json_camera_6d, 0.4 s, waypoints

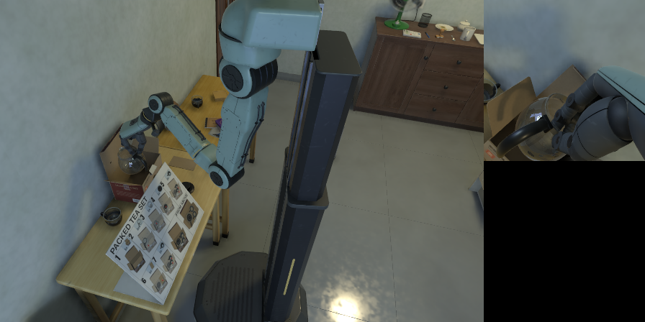R -425 -43 1333, -6 67 74, -100 -3 -5, 0, tips 19 46 148, 31 63 150, 8 66 150, -14 52 67. Base. Camera 1881, 4 -73 -68
{"arm": {"position": [-0.425, -0.043, 1.333], "rotation": [0.015, 0.741, -0.671, -0.998, -0.027, -0.052], "gripper": 0.000, "thumb": [0.019, 0.046, 0.148], "index": [0.031, 0.063, 0.150], "middle": [0.008, 0.066, 0.150], "ring": [-0.014, 0.052, 0.067]}, "base": [0.000, 0.000, 0.000]}

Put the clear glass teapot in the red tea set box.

{"arm": {"position": [-0.428, -0.042, 1.351], "rotation": [-0.064, 0.745, -0.663, -0.996, -0.085, 0.001], "gripper": 0.000, "thumb": [0.022, 0.071, 0.138], "index": [0.027, 0.050, 0.145], "middle": [0.007, 0.052, 0.142], "ring": [-0.014, 0.052, 0.067]}, "base": [0.000, 0.000, 0.000]}
